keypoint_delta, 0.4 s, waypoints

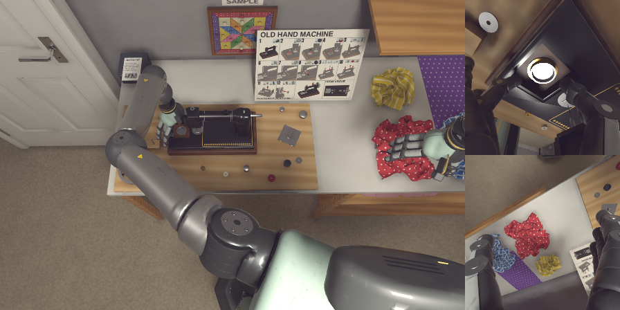R 481 772 262, 0 100 0, -91 0 41, 126, tips 0 -75 145, 23 74 147, 0 74 147, -23 74 147. L -217 1114 519, 10 99 -8, 76 -3 65, 49, tips 0 32 145, 23 -87 140, 0 -35 146, -23 -87 140. Base. Camera 1199, -1 94 34, 100 1 0

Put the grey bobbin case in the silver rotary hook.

R500500499500500501500499501 L490463514495500493504499500t500499500i500488492m500505500r500486491 B500500500
